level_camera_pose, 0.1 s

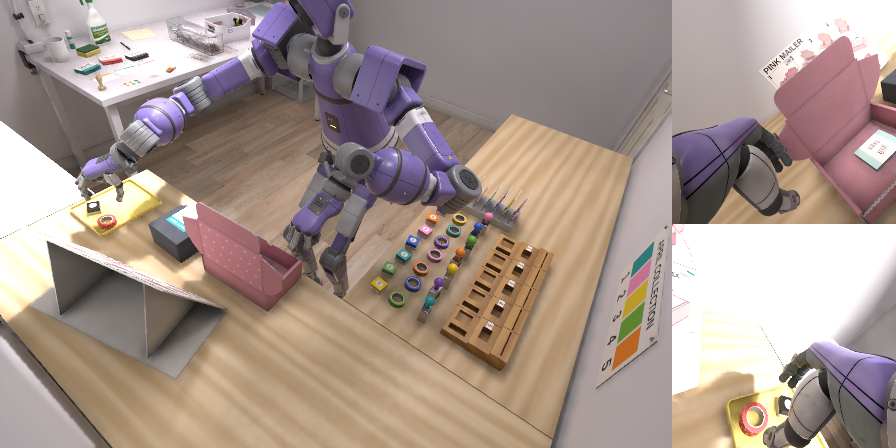R -575 733 822, -15 99 -2, -98 -16 -10, 60, tips 15 9 124, 24 84 125, 7 85 125, -10 40 66. L -12 643 601, -4 100 -4, 69 5 72, 31, tips 15 -24 124, 24 -70 125, 7 -70 125, -10 -40 66. Base. Camera 838, 6 69 72, 100 -9 0
R356683455485599498402484490060t500500500i500500500m500500500r500500500 L497661400496600496569505572031t500500500i500500500m500500500r500500500 B500500500

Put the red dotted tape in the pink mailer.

R354691455490599499401490490060 L497661400496600496569505572032t501501499m501500500
